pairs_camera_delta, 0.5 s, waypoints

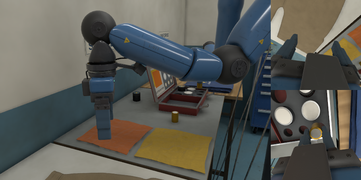R 427 -60 1393, -15 92 36, 45 -26 85, 33. L -71 83 518, 3 96 28, -6 -28 96, 94. Base. Camera 457, -3 -96 -28

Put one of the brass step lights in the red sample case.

R: position x=+16 y=+13 z=+11 rotation rx=+0.2 ry=+0.1 rz=-0.1 grip=-5 | L: position x=+0 y=+0 z=+1 rotation rx=-0.1 ry=+0.0 rz=+0.0 | base forward=+1 left=+0 turn_left=+0.1
